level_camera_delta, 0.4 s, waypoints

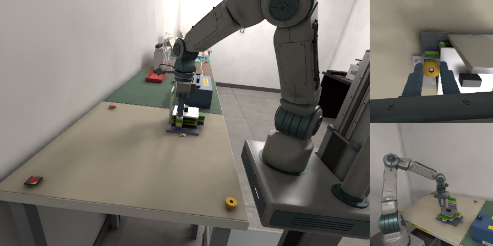R 12 308 746, 0 100 0, -6 0 100, 25. Camera 393, 4 43 90, 100 -10 0

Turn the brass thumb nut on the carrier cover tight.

R501501500500608500494
